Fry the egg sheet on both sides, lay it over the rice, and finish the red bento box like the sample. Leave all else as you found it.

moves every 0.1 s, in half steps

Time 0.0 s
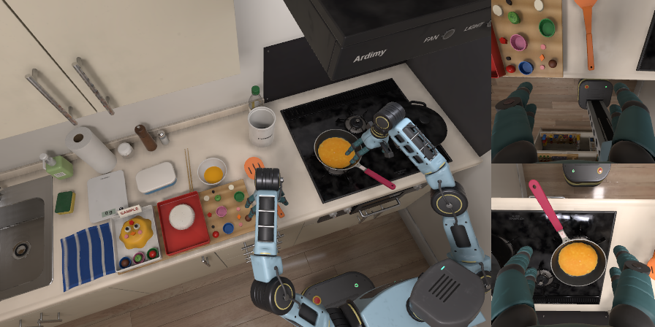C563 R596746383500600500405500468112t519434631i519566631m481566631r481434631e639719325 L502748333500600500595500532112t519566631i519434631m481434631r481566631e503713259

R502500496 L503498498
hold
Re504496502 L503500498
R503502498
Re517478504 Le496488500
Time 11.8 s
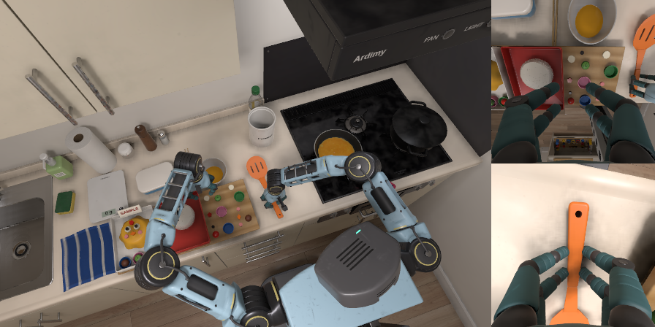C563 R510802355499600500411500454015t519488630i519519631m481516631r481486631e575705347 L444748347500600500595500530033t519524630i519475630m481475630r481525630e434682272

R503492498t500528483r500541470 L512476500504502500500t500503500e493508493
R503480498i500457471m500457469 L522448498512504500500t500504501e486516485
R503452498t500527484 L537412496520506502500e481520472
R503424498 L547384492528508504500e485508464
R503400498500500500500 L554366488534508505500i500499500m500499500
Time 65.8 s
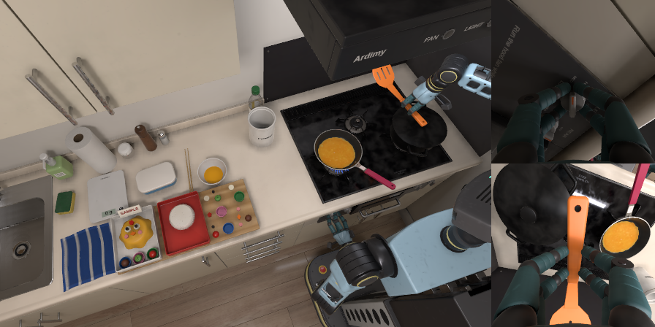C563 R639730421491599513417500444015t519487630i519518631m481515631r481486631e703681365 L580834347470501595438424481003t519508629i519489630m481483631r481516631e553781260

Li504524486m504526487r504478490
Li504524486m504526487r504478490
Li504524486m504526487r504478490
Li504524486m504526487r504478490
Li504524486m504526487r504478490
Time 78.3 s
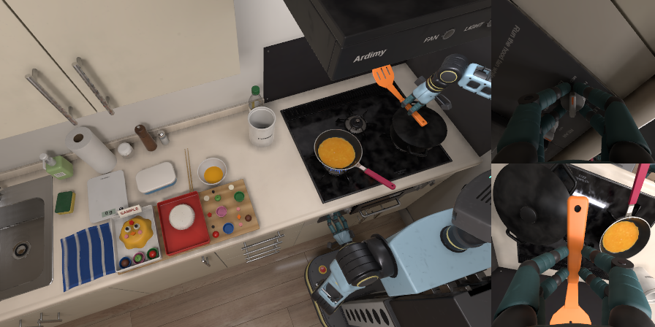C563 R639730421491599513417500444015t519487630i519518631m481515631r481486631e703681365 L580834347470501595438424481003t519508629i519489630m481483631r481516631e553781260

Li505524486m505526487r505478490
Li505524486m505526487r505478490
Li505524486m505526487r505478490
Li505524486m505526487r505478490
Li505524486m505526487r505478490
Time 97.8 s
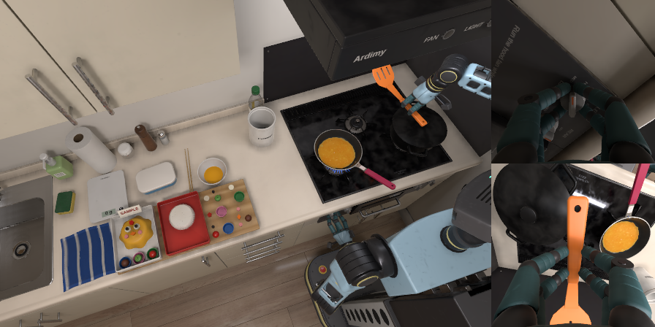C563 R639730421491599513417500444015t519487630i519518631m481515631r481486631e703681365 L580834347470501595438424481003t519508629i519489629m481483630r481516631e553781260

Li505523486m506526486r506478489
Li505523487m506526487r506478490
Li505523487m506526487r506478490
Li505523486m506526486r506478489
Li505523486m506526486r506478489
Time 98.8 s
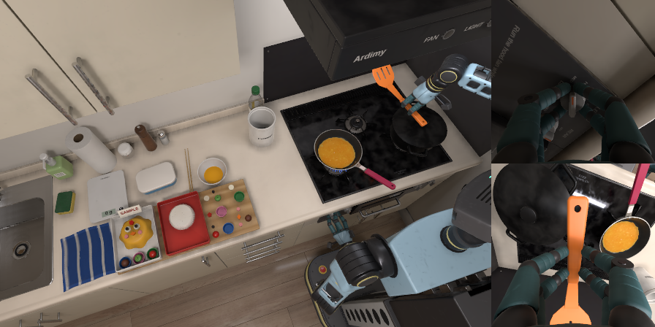C563 R639730421491599513417500444015t519487630i519518631m481515631r481486631e703681365 L580834347470501595438424481003t519508629i519489629m481483630r481516631e553781260

Li505523487m506526487r507478490
Li505523487m506526487r507478490
Li505523487m506526487r507478490
Li505523486m506526486r507478489
Li505523486m506526486r507478489
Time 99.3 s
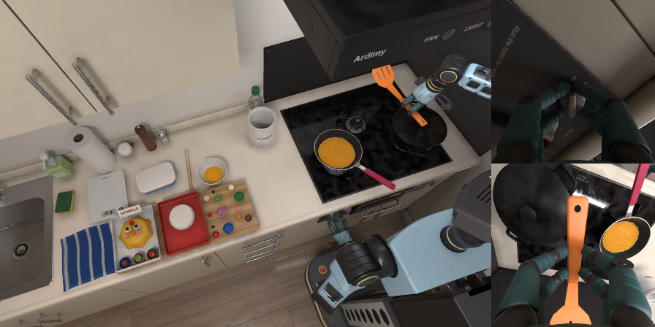C563 R639730421491599513417500444015t519487630i519518631m481515631r481486631e703681365 L580834347470501595438424481003t519508629i519489629m481483630r481516631e553781260

Li505523487m506526487r507478490
Li505523487m506526487r507478490
Li505523487m506526487r507478490
Li505523486m506526486r507478489
Li505523486m506526486r507478489
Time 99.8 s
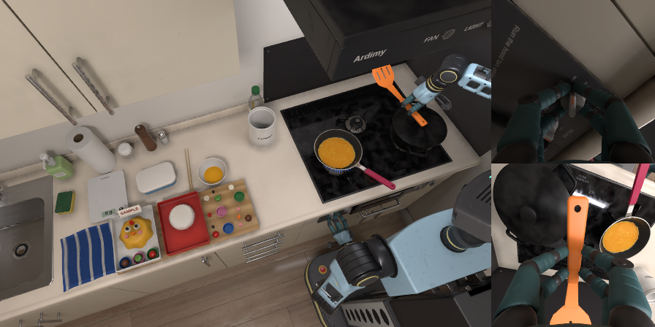C563 R639730421491599513417500444015t519487630i519518631m481515631r481486631e703681365 L580834347470501595438424481003t519508629i519489629m481483630r481516631e553781260

Li505523487m506526487r507478490
Li505523487m506526487r507478490
Li505523487m506526487r507478490
Li505523486m506526486r507478489
Li505523486m506526486r507478489
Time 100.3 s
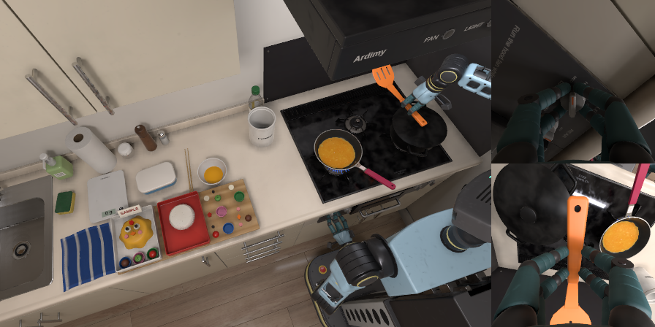C563 R639730421491599513417500444015t519487630i519518631m481515631r481486631e703681365 L580834347470501595438424481003t519508629i519489629m481483630r481516631e553781260

Li505523487m506526487r507478490
Li505523487m506526487r507478490
Li505523487m506526487r507478490
Li505523486m506526486r507478489
Li505523486m506526486r507478489
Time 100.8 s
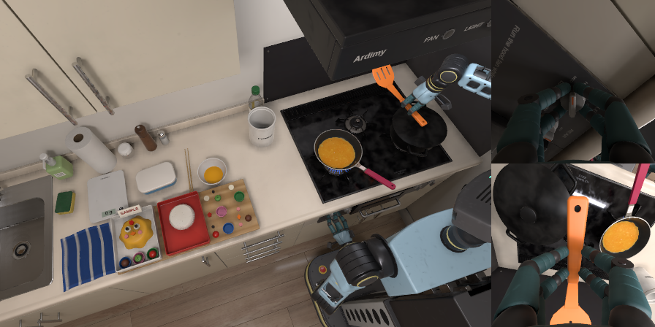C563 R639730421491599513417500444015t519487630i519518631m481515631r481486631e703681365 L580834347470501595438424481003t519508629i519489629m481483630r481516631e553781260

Li505523487m506526487r507478490
Li505523487m506526487r507478490
Li505523487m506526487r507478490
Li505523486m506526486r507478489
Li505523486m506526486r507478489
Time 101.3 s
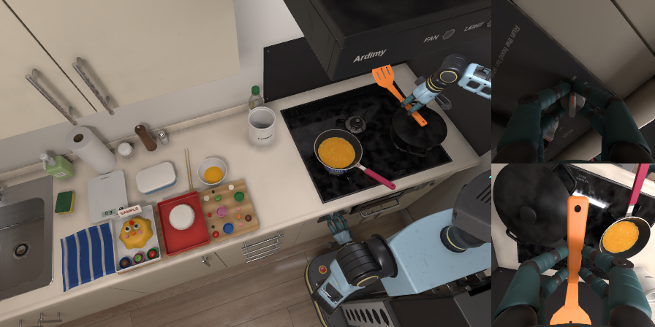C563 R639730421491599513417500444015t519487630i519518631m481515631r481486631e703681365 L580834347470501595438424481003t519508629i519489629m481483630r481516631e553781260

Li505523487m506526487r507478490
Li505523487m506526487r507478490
Li505523487m506526487r507478490
Li505523486m506526486r507478489
Li505523486m506526486r507478489
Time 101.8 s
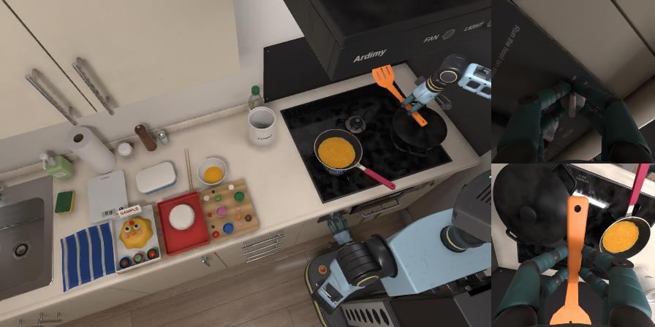C563 R639730421491599513417500444015t519487630i519518631m481515631r481486631e703681365 L580834347470501595438424481003t519508629i519489629m481483630r481516631e553781260

Li505523487m506526487r507478490
Li505523487m506526487r507478490
Li505523487m506526487r507478490
Li505523486m506526486r507478489
Li505523486m506526486r507478489
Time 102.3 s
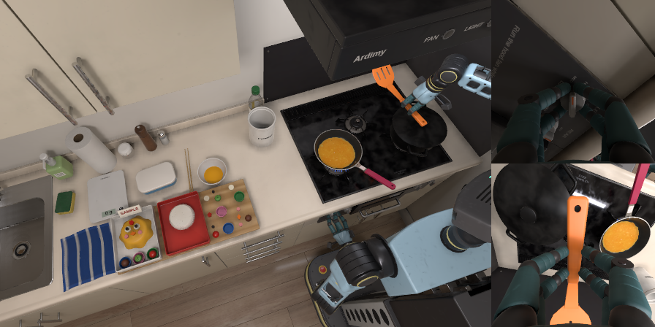C563 R639730421491599513417500444015t519487630i519518631m481515631r481486631e703681365 L580834347470501595438424481003t519508629i519489629m481483630r481516631e553781260

Li505523487m506526487r507478490
Li505523487m506526487r507478490
Li505523487m506526487r507478490
Li505523486m506526486r507478489
Li505523486m506526486r507478489
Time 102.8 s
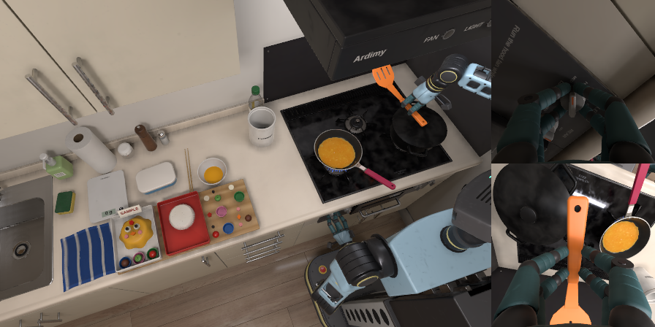C563 R639730421491599513417500444015t519487630i519518631m481515631r481486631e703681365 L580834347470501595438424481003t519508629i519489629m481483630r481516631e553781260

Li505523487m506526487r507478490
Li505523487m506526487r507478490
Li505523487m506526487r507478490
Li505523486m506526486r507478489
Li505523486m506526486r507478489
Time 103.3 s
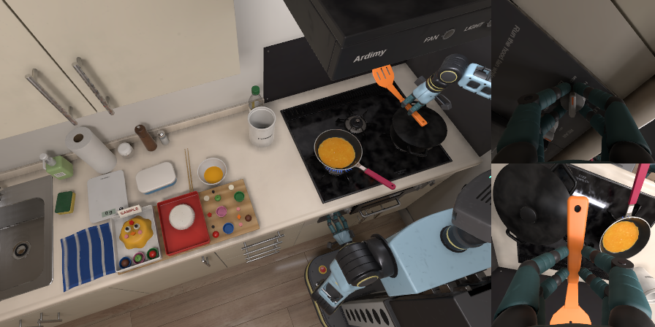C563 R639730421491599513417500444015t519487630i519518631m481515631r481486631e703681365 L580834347470501595438424481003t519508629i519489629m481483630r481516631e553781260

Li505523487m506526487r507478490
Li505523487m506526487r507478490
Li505523487m506526487r507478490
Li505523486m506526486r507478489
Li505523486m506526486r507478489
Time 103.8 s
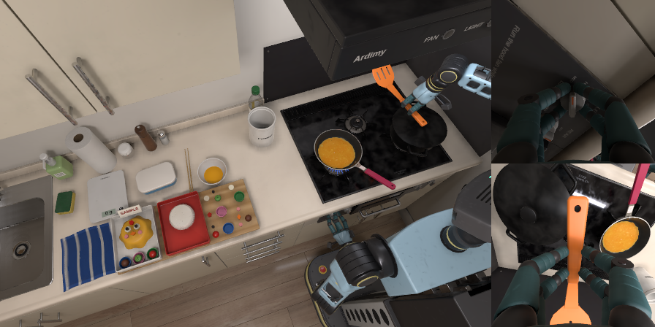C563 R639730421491599513417500444015t519487630i519518631m481515631r481486631e703681365 L580834347470501595438424481003t519508629i519489629m481483630r481516631e553781260

Li505523487m506526487r507478490
Li505523487m506526487r507478490
Li505523487m506526487r507478490
Li505523486m506526486r507478489
Li505523486m506526486r507478489
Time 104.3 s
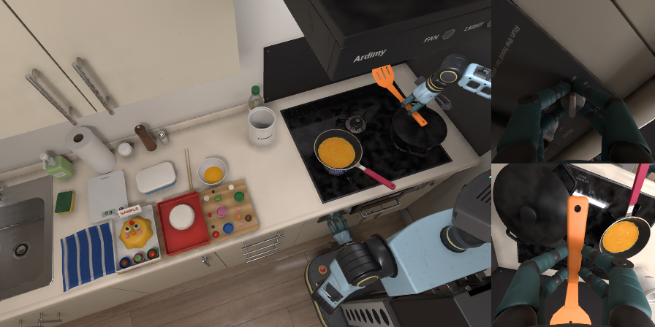C563 R639730421491599513417500444015t519487630i519518631m481515631r481486631e703681365 L580834347470501595438424481003t519508629i519489629m481483630r481516631e553781260

Li505523487m506526487r507478490
Li505523487m506526487r507478490
Li505523487m506526487r507478490
Li505523486m506526486r507478489
Li505523486m506526486r507478489
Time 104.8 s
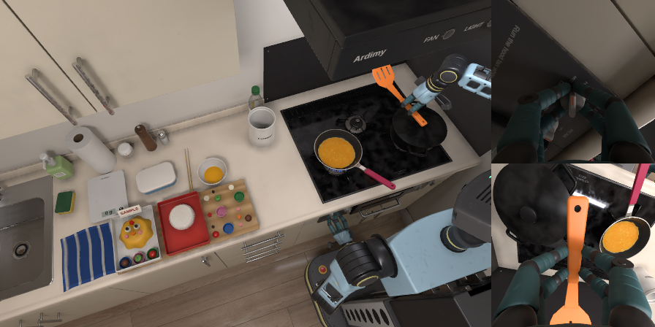C563 R639730421491599513417500444015t519487630i519518631m481515631r481486631e703681365 L580834347470501595438424481003t519508629i519489629m481483630r481516631e553781260

Li505523487m506526487r507478490
Li505523487m506526487r507478490
Li505523487m506526487r507478490
Li505523486m506526486r507478489
Li505523486m506526486r507478489
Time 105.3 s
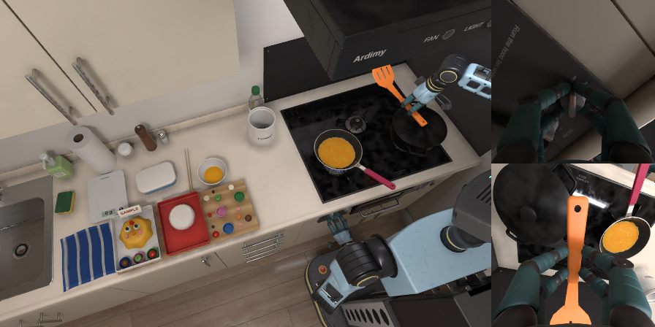C563 R639730421491599513417500444015t519487630i519518631m481515631r481486631e703681365 L580834347470501595438424481003t519508629i519489629m481483630r481516631e553781260

Li505523487m506526487r507478490
Li505523487m506526487r507478490
Li505523487m506526487r507478490
Li505523486m506526486r507478489
Li505523486m506526486r507478489
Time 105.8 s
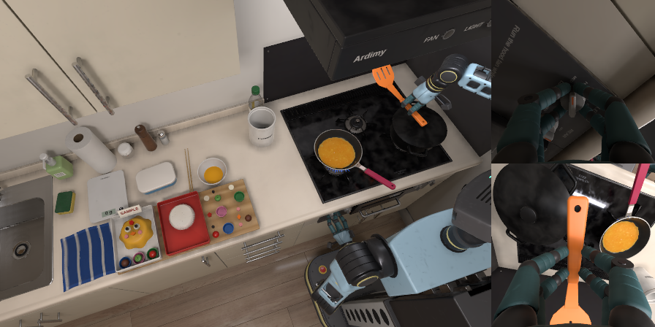C563 R639730421491599513417500444015t519487630i519518631m481515631r481486631e703681365 L580834347470501595438424481003t519508629i519489629m481483630r481516631e553781260

Li505523487m506526487r507478490
Li505523487m506526487r507478490
Li505523487m506526487r507478490
Li505523486m506526486r507478489
Li505523486m506526486r507478489
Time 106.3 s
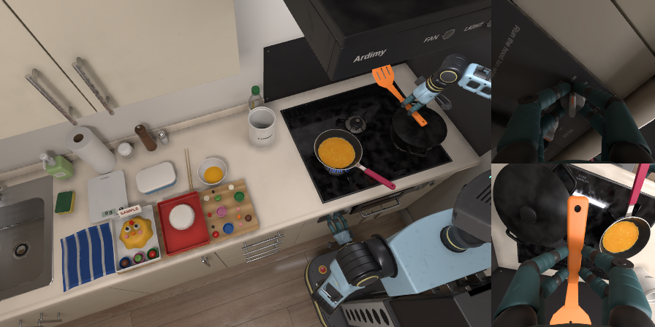C563 R639730421491599513417500444015t519487630i519518631m481515631r481486631e703681365 L580834347470501595438424481003t519508629i519489629m481483630r481516631e553781260

Li505523487m506526487r507478490
Li505523487m506526487r507478490
Li505523487m506526487r507478490
Li505523486m506526486r507478489
Li505523487m506526487r507478489
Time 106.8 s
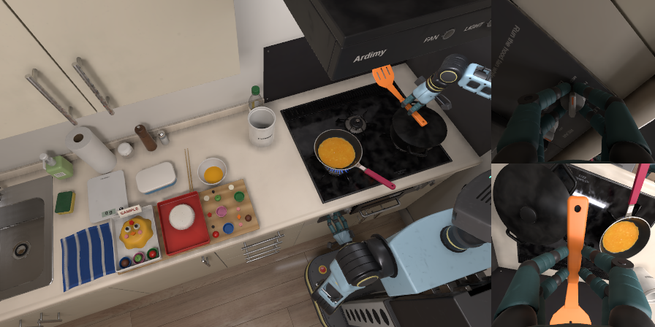C563 R639730421491599513417500444015t519487630i519518631m481515631r481486631e703681365 L580834347470501595438424481003t519508629i519489629m481483630r481516631e553781260

Li505523487m506526487r507478489
Li505523487m506526487r507478489
Li505523487m506526487r507478489
Li505523487m506526487r507478489
Li505523487m506526487r507478489
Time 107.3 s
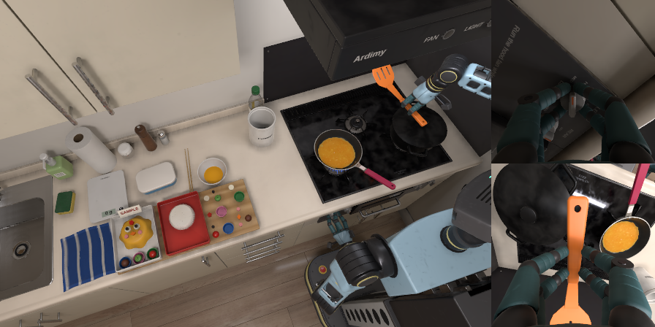C563 R639730421491599513417500444015t519487630i519518631m481515631r481486631e703681365 L580834347470501595438424481003t519508629i519489629m481483630r481516631e553781260

Li505523487m506526487r507478489
Li505523487m506526487r507478489
Li505523487m506526487r507478489
Li505523487m506526487r507478489
Li505523487m506526487r507478489
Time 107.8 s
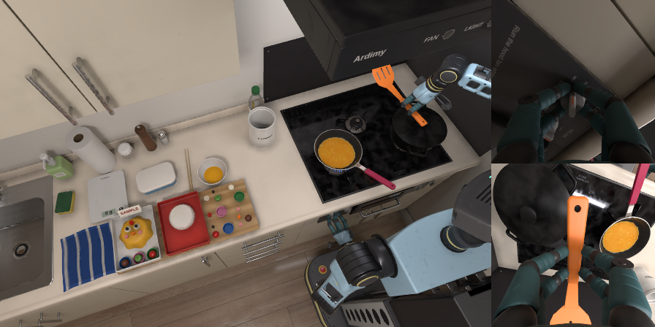C563 R639730421491599513417500444015t519487630i519518631m481515631r481486631e703681365 L580834347470501595438424481003t519508629i519489629m481483630r481516631e553781260

Li505523487m506526487r507478489
Li505523487m506526487r507478489
Li505523487m506526487r507478489
Li505523487m506526487r507478489
Li505523487m506526487r507478489
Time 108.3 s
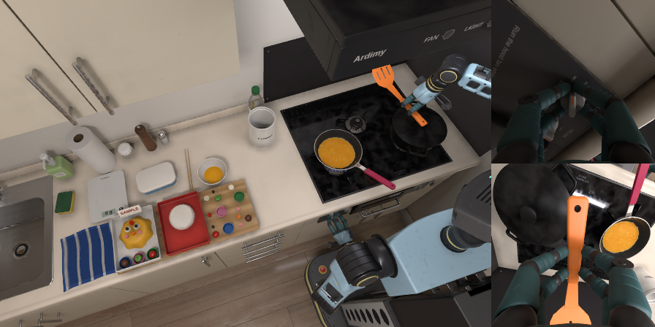C563 R639730421491599513417500444015t519487630i519518631m481515631r481486631e703681365 L580834347470501595438424481003t519508629i519489629m481483630r481516631e553781260

Li505523487m506526487r507478489
Li505523487m506526487r507478489
Li505523487m506526487r507478489
Li505523487m506526487r507478489
Li505523487m506526487r507478489
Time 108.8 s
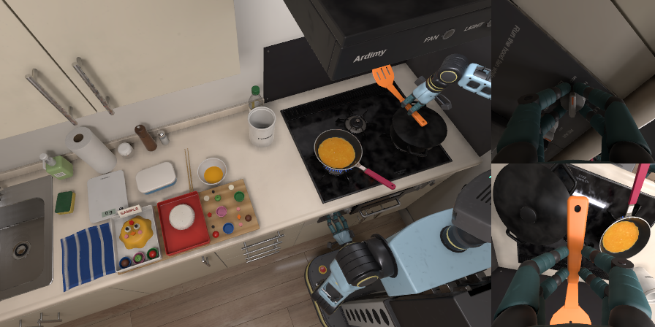C563 R639730421491599513417500444015t519487630i519518631m481515631r481486631e703681365 L580834347470501595438424481003t519508629i519489629m481483630r481516631e553781260

Li505523487m506526487r507478489
Li505523487m506526487r507478489
Li505523487m506526487r507478489
Li505523487m506526487r507478489
Li505523487m506526487r507478489
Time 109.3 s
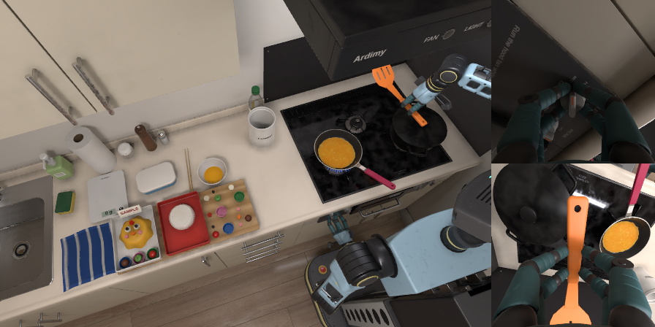C563 R639730421491599513417500444015t519487630i519518631m481515631r481486631e703681365 L580834347470501595438424481003t519508629i519489629m481483630r481516631e553781260

Li505523487m506526487r508478489
Li505523487m506526487r508478489
Li505523487m506526487r508478489
Li505523487m506526487r508478489
Li505523487m506526487r508478489
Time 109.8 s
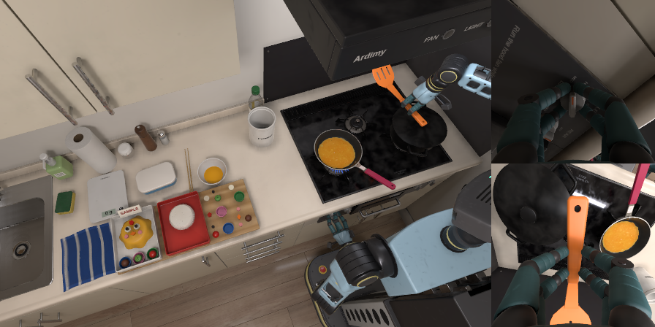C563 R639730421491599513417500444015t519487630i519518631m481515631r481486631e703681365 L580834347470501595438424481003t519508629i519489629m481483630r481516631e553781260

Li505523487m506526487r508478489
Li505523487m506526487r508478489
Li505523487m506526487r508478489
Li505523487m506526487r508478489
Li505523487m506526487r508478489
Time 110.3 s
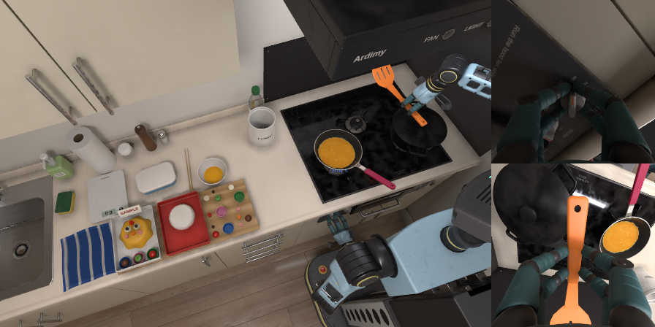C563 R639730421491599513417500444015t519487630i519518631m481515631r481486631e703681365 L580834347470501595438424481003t519508629i519489629m481483630r481516631e553781260

Li505523487m506526487r508478489
Li505523487m505526487r508478489
Li505523487m505526487r508478489
Li505523487m505526487r508478489
Li505523487m505526487r508478489
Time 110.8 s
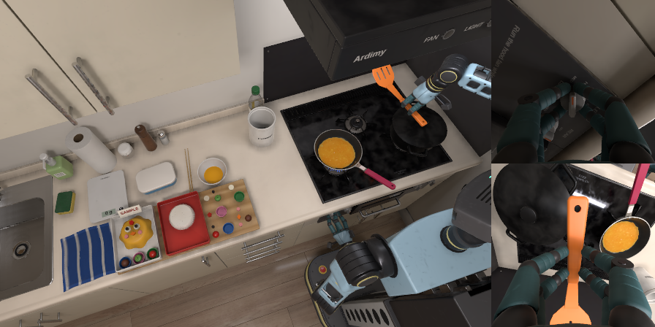C563 R639730421491599513417500444015t519487630i519518631m481515631r481486631e703681365 L580834347470501595438424481003t519508629i519489629m481483630r481516631e553781260

Li505523487m505526487r508478489
Li505523487m505526487r508478489
Li505523487m505526487r508478489
Li505523487m505526487r508478489
Li505523487m505526487r508478489
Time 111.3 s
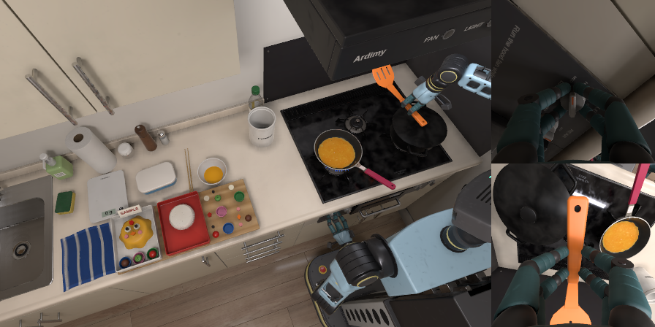C563 R639730421491599513417500444015t519487630i519518631m481515631r481486631e703681365 L580834347470501595438424481003t519508629i519489629m481483630r481516631e553781260

Li505523487m505526487r508478489
Li505523487m505526487r508478489
Li505523487m505526487r508478489
Li505523487m505526487r508478489
Li505523487m505526487r508478489
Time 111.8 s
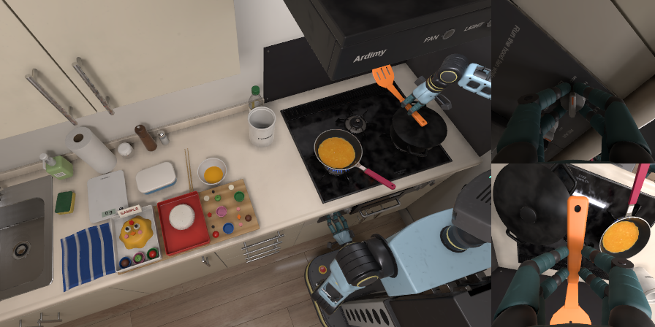C563 R639730421491599513417500444015t519487630i519518631m481515631r481486631e703681365 L580834347470501595438424481003t519508629i519489629m481483630r481516631e553781260

Li505523487m505526487r508478489
Li505523487m505526487r508478489
Li505523487m505526487r508478489
Li505523487m505526487r508478489
Li505523487m505526487r508478489
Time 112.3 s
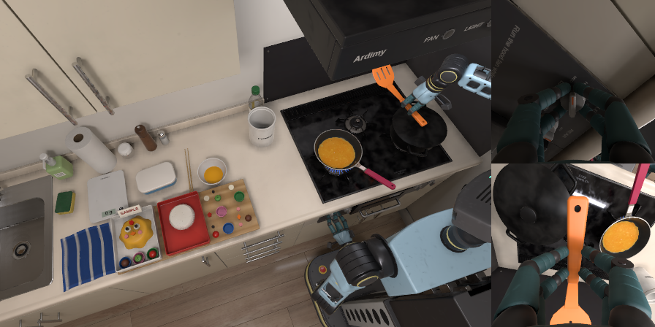C563 R639730421491599513417500444015t519487630i519518631m481515631r481486631e703681365 L580834347470501595438424481003t519508629i519489629m481483630r481516631e553781260

Li505523487m505526487r508478489
Li505523487m505526487r508478489
Li505523487m505526487r508478489
Li505523487m505526487r508478489
Li505523487m505526487r508478489
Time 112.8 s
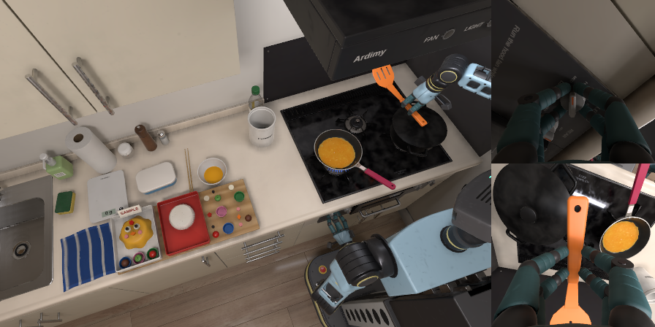C563 R639730421491599513417500444015t519487630i519518631m481515631r481486631e703681365 L580834347470501595438424481003t519508629i519489629m481483630r481516631e553781260

Li505523487m505526487r508478489
Li505523487m505526487r508478489
Li505523487m505526487r508478489
Li505523487m505526487r508478489
Li505523487m505526487r508478489
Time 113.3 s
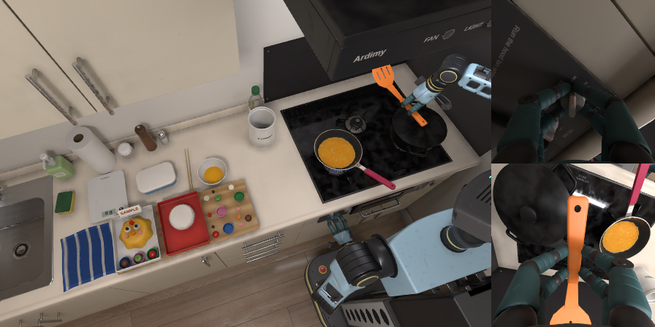C563 R639730421491599513417500444015t519487630i519518631m481515631r481486631e703681365 L580834347470501595438424481003t519508629i519489629m481483630r481516631e553781260

Li505523487m505526487r508478489
Li505523487m505526487r508478489
Li505523487m505526487r508478489
Li505523487m505526487r508478489
Li505523487m505526487r508478489
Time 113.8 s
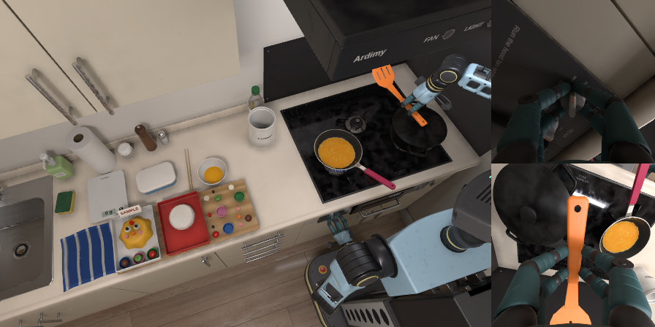C563 R639730421491599513417500444015t519487630i519518631m481515631r481486631e703681365 L580834347470501595438424481003t519508629i519489629m481483630r481516631e553781260

Li505523487m505526487r508478489
Li505523487m505526487r508478489
Li505523487m505526487r508478489
Li505523487m505526487r508478489
Li505523487m505526487r508478489
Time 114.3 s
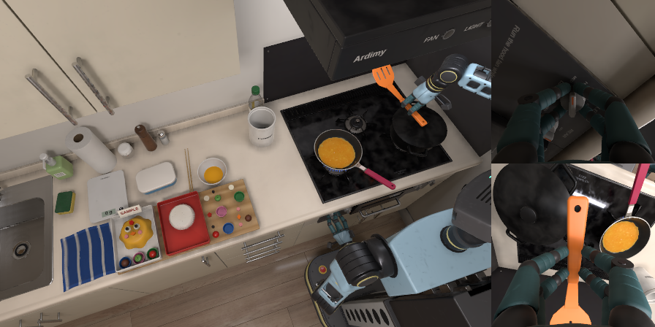C563 R639730421491599513417500444015t519487630i519518631m481515631r481486631e703681365 L580834347470501595438424481003t519508629i519489629m481483630r481516631e553781260

Li505523487m505526487r508478489
Li505523487m505526487r508478489
Li505523487m505526487r508478489
Li505523487m505526487r508478489
Li505523487m505526487r508478489
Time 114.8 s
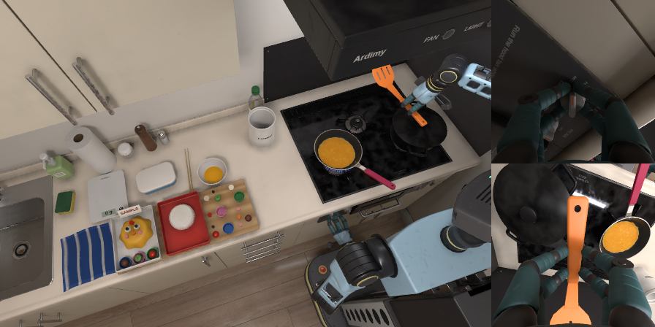C563 R639730421491599513417500444015t519487630i519518631m481515631r481486631e703681365 L580834347470501595438424481003t519508629i519489629m481483630r481516631e553781260

Li505523487m505526487r508478489
Li505523487m505526487r508478489
Li505523487m505526487r508478489
Li505523487m505526487r508478489
Li505523487m505526487r508478489
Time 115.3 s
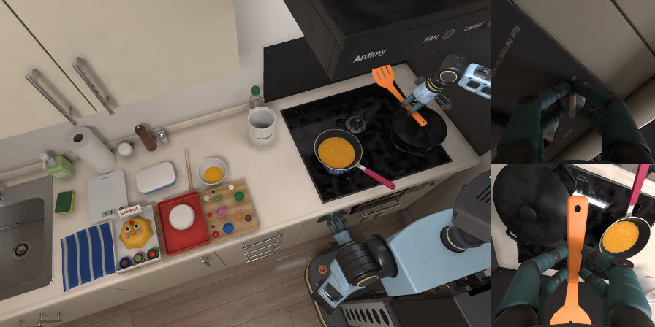C563 R639730421491599513417500444015t519487630i519518631m481515631r481486631e703681365 L580834347470501595438424481003t519508629i519489629m481483630r481516631e553781260

Li505523487m505526487r508478489
Li505523487m505526487r508478489
Li505523487m505526487r508478489
Li505523487m505526487r508478489
Li505523487m505526487r508478489
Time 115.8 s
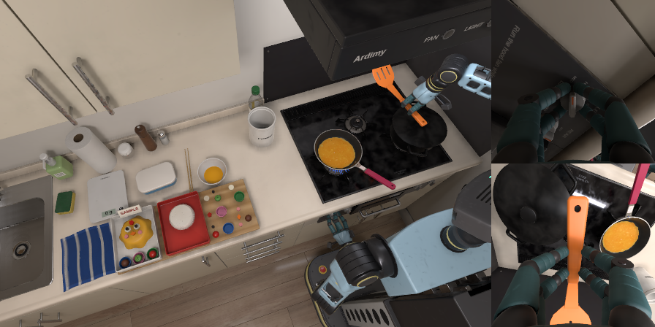C563 R639730421491599513417500444015t519487630i519518631m481515631r481486631e703681365 L580834347470501595438424481003t519508629i519489629m481483630r481516631e553781260

Li505523487m505526487r508478489
Li505523487m505526487r508478489
Li505523487m505526487r508478489
Li505523487m505526487r508478489
Li505523487m505526487r508478489
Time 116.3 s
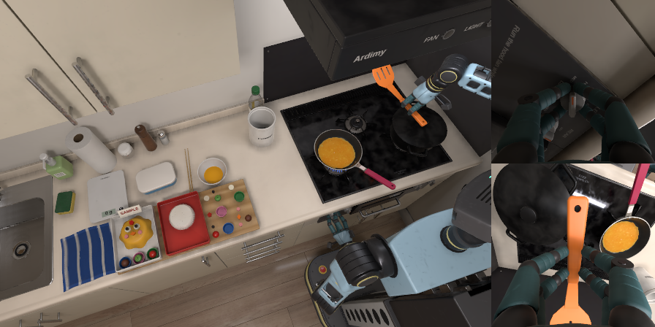C563 R639730421491599513417500444015t519487630i519518631m481515631r481486631e703681365 L580834347470501595438424481003t519508629i519489629m481483630r481516631e553781260

Li505523487m505526487r508478489
Li505523487m505526487r508478489
Li505523487m505526487r508478489
Li505523487m505526487r508478489
Li505523487m505526487r508478489
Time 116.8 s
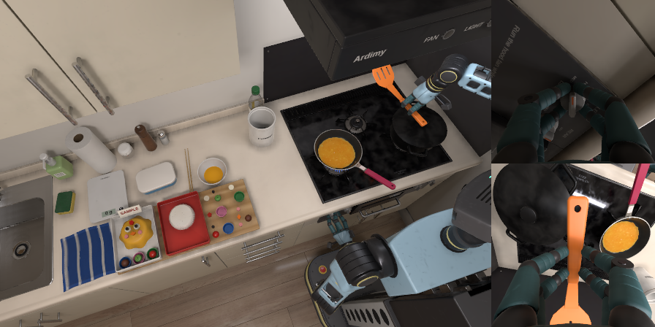C563 R639730421491599513417500444015t519487630i519518631m481515631r481486631e703681365 L580834347470501595438424481003t519508629i519489629m481483630r481516631e553781260

Li505523487m505526487r508478489
Li505523487m505526487r508478489
Li505523487m505526487r508478489
Li505523487m505526487r508478489
Li505523487m505526487r508478489
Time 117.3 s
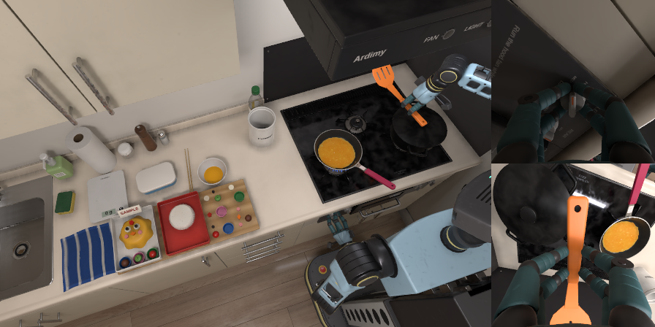C563 R639730421491599513417500444015t519487630i519518631m481515631r481486631e703681365 L580834347470501595438424481003t519508629i519489629m481483630r481516631e553781260

Li505523487m505526487r508478489
Li505523487m505526487r508478489
Li505523487m505526487r508478489
Li505523487m505526487r508478489
Li505523487m505526487r508478489
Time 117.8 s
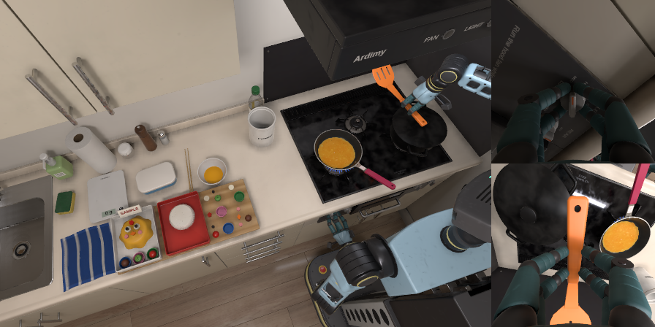C563 R639730421491599513417500444015t519487630i519518631m481515631r481486631e703681365 L580834347470501595438424481003t519508629i519489629m481483630r481516631e553781260

Li505523487m505526487r508478489
Li505523487m505526487r508478489
Li505523487m505526487r508478489
Li505523487m505526487r508478489
Li505523487m505526487r508478489
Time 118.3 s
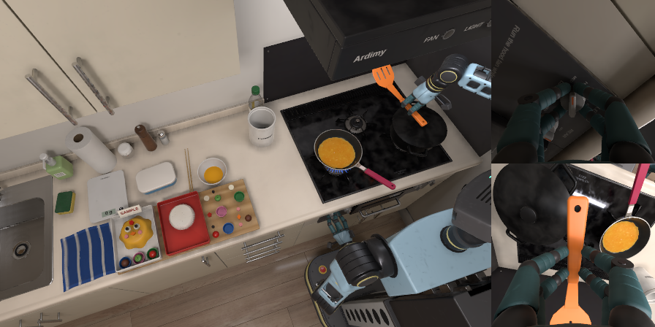C563 R639730421491599513417500444015t519487630i519518631m481515631r481486631e703681365 L580834347470501595438424481003t519508629i519489629m481483630r481516631e553781260

Li505523487m505526487r508478489
Li505523487m505526487r508478489
Li505523487m505526487r508478489
Li505523487m505526487r508478489
Li505523487m505526487r508478489
